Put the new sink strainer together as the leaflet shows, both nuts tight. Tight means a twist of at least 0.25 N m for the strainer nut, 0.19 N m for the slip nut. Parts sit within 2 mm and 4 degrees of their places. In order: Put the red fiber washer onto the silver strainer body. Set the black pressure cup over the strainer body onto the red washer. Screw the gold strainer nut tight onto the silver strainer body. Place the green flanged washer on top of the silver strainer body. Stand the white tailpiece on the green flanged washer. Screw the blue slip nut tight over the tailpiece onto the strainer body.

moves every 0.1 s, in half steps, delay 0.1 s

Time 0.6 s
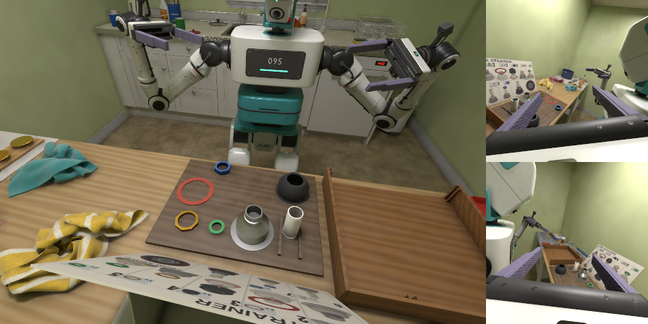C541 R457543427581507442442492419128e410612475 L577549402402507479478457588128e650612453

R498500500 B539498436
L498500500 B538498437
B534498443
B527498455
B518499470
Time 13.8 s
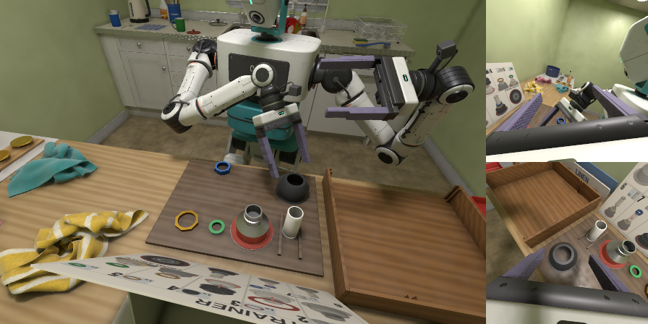C541 R539609366534581452418500442113e451591405 L546549370400507506503457590128e629612396

R502502502
hold
hold
hold
R505520495
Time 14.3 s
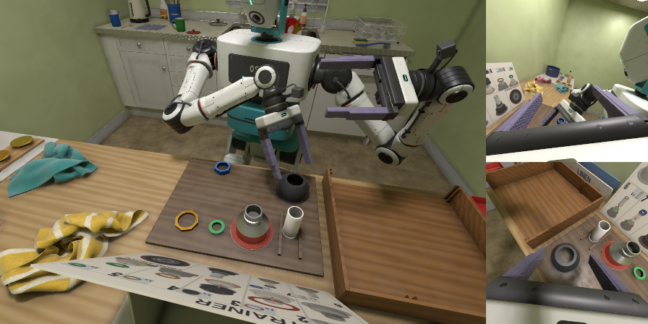C541 R540610366534581452418500442113e451592405 L546549370400507506503457590128e629612396

R509542491
R510552488
R509550491
R507542493
R503532495
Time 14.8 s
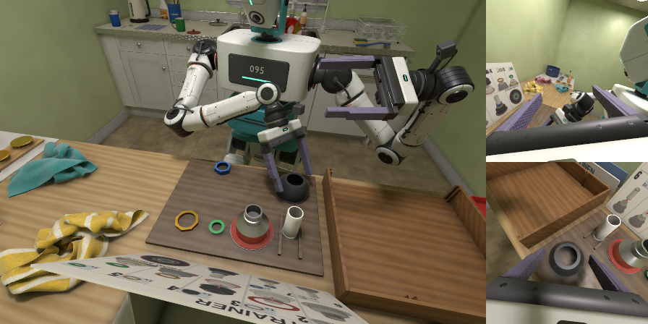C541 R543622363534581452418500442113e451596406 L546549370400507506503457590128e629612396

R502522498
R502516498
R500510498
R500504500
hold
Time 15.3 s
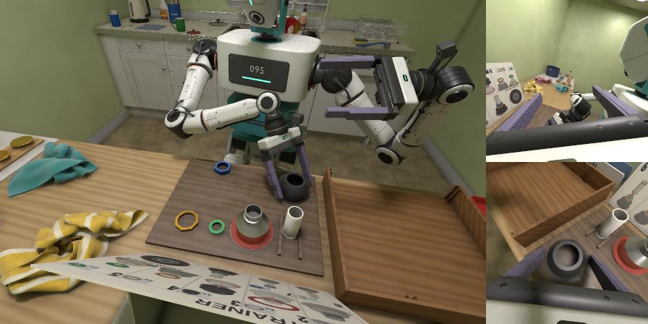C541 R543627363534581452418500442113e451599408 L546549370400507506503457590128e629612396

R502500500500500500475
R500500500
hold
hold
hold
hold
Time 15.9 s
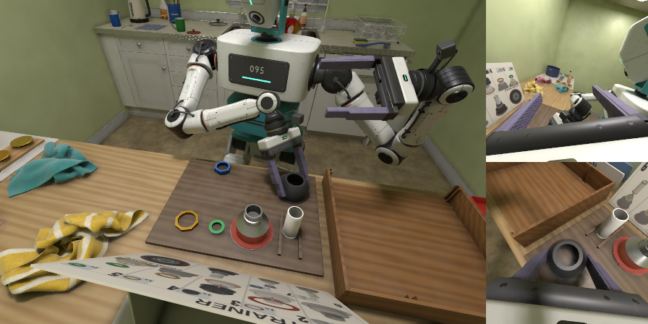C541 R543627363534581452418500442092e451599408 L546549370400507506503457590128e629612396

R500500500500500500492
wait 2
R497474496
R493448491500502500500
R483430480500504500500
R469424466500506500500
R459426455500506500500
